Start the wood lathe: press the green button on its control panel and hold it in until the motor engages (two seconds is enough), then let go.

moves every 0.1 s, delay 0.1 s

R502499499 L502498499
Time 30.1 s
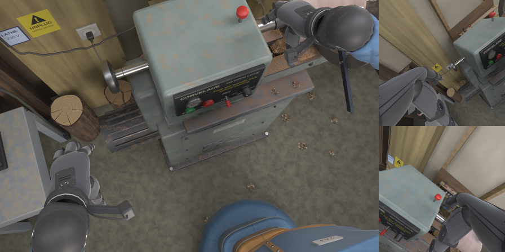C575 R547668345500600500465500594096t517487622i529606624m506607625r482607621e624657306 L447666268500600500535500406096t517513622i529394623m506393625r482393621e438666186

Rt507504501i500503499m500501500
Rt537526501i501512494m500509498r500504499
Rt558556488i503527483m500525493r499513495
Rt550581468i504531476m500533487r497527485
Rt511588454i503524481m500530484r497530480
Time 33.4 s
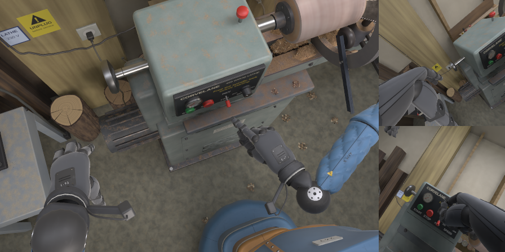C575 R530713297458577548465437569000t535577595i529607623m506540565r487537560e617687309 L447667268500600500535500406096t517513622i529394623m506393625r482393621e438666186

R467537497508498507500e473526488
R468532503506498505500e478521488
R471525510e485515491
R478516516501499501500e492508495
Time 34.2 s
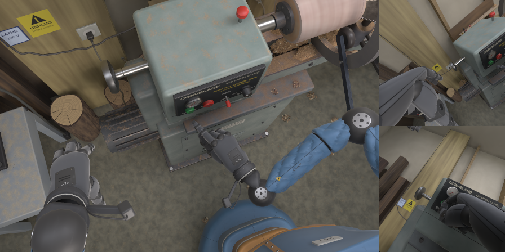C575 R506734305448565556470425559000t535577595i529607623m506540565r487537560e604700303 L447666268500600500535500406096t517513622i529394623m506393625r482393621e438665186

R498498510
R499498507
R499498505
R500498503i500503498
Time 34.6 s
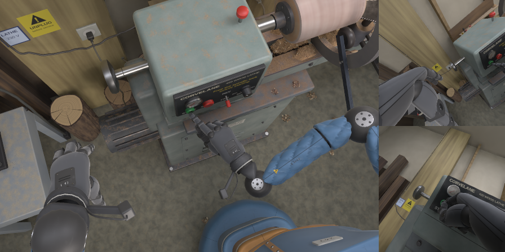C575 R505734310448565555470425559000t535577595i529607623m506540565r487537560e604699303 L447667268500600500535500406096t517513622i529394623m506393625r482393621e438665186

Ri500504498
Ri501504497
Ri501505496
hold
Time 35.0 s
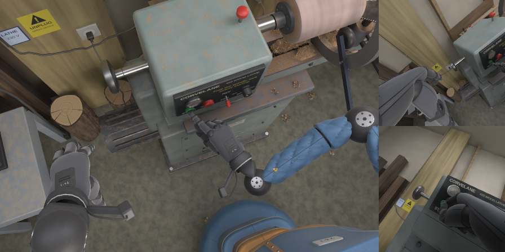C575 R504734310448565555470425559000t535577595i529606623m506540565r487537560e604699303 L447666268500600500535500406096t517513622i529394623m506393625r482393621e438665186

Ri501505495
Ri501505495
Ri500502497
Ri500503498
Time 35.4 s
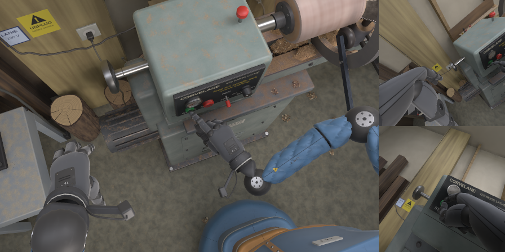C575 R504734310448565555470425559000t535577595i530609618m506540565r487537560e604699303 L447667268500600500535500406096t517513622i529394623m506393625r482393621e438665186

Ri500504498
Ri500503499
Ri500502500
hold
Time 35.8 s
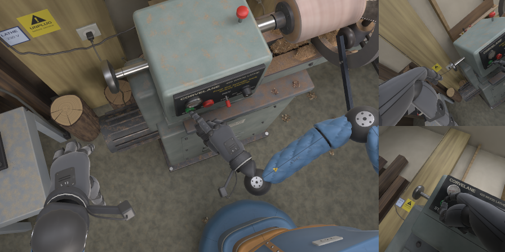C575 R504734310448565555470425559000t535577595i530610617m506540565r487537560e604699303 L447667268500600500535500406096t517513622i529394623m506393625r482393621e438665186

Ri500501501
hold
Ri500501501
hold
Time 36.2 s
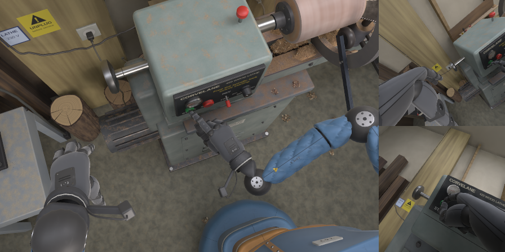C575 R504733310448565556470425559000t535577595i530610619m506540565r487537560e604699303 L447666268500600500535500406096t517513622i529394623m506393625r482393621e438665186

Ri500501501
Ri500500501
hold
Ri500502500
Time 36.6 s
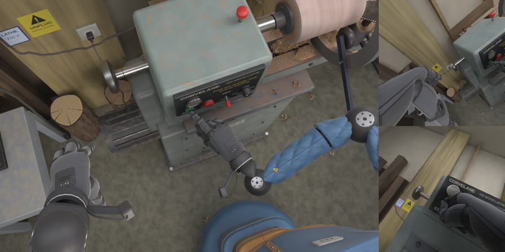C575 R504733310448564556470425559000t535577595i529609621m506540565r487537560e604699303 L447666268500600500535500406096t517513622i529394623m506393625r482393621e438665186

hold
hold
R503499494i500503499
R506499486
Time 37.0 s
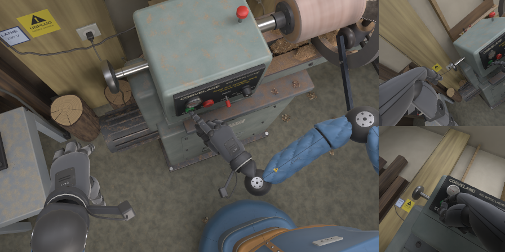C575 R505733310448564556470425559000t535577595i529610621m506540565r487537560e604699303 L447666268500600500535500406096t517513622i529394623m506393625r482393621e438665186

R511496473496500499500e497500499
R515492462492500497500i500499500e496498499
R518487457488500495500e496498499
R520484457485500494500i500498500e497498499
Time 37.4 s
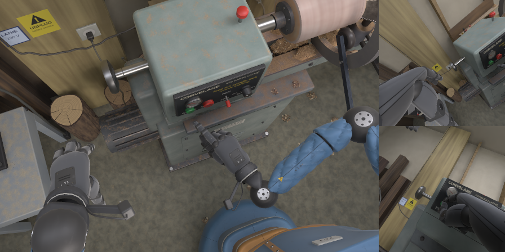C575 R509732297450570550468431565000t535577595i530611620m506540565r487537560e603699303 L447666268500600500535500406096t517513622i529394623m506393625r482393621e438666186

R519483463484500493500e497498499
R515485471485500494500e497499499
R511488481489500495500
R508490488493500497500
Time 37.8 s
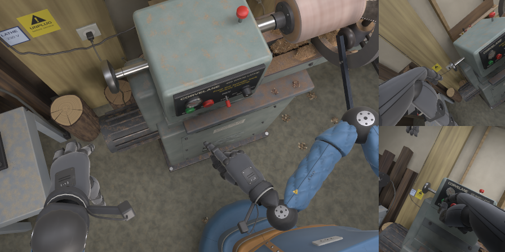C575 R516726282456584533463450578000t535577595i529610620m506540565r487537560e602698302 L447667268500600500535500406096t517513622i529394623m506393625r482393621e438666186

R505494494496500499500
hold
hold
R501498499
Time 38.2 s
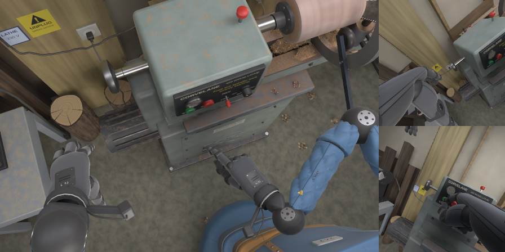C575 R518724280458586528462455581000t535577595i530610620m506540565r487537560e602699302 L447667268500600500535500406096t517513622i529394623m506393625r482393621e438666186

hold
hold
hold
hold
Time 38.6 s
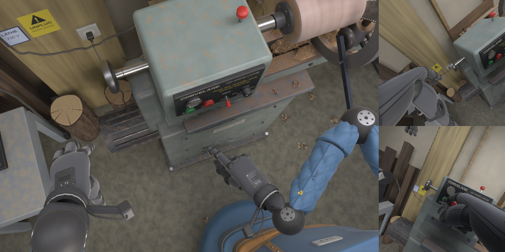C575 R518724280458586528462455581000t535577595i530610620m506540565r487537560e602699302 L447667268500600500535500406096t517513622i529394623m506393625r482393621e438666186

hold
hold
hold
hold
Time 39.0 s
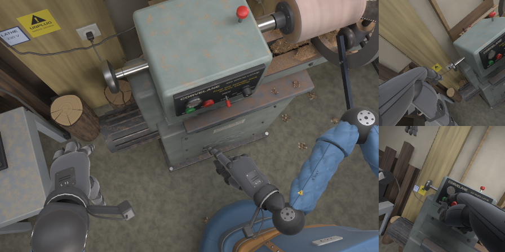C575 R518724280458586528462455581000t535577595i530610620m506540565r487537560e602699302 L447666268500600500535500406096t517513622i529394623m506393625r482393621e438666186

hold
hold
hold
hold
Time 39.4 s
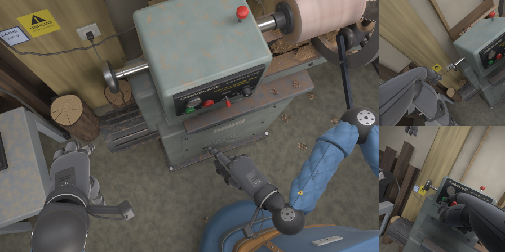C575 R518724280458586529462455581000t535577595i530610620m506540565r487537560e602699302 L447667268500600500535500406096t517513622i529394623m506393625r482393621e438666186

hold
hold
hold
hold
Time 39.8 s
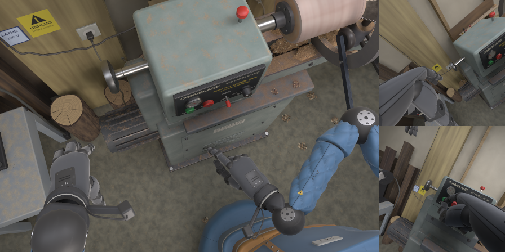C575 R518724280458586529462455581000t535577595i530610620m506540565r487537560e602699302 L447667268500600500535500406096t517513622i529394623m506393625r482393621e438666186

done
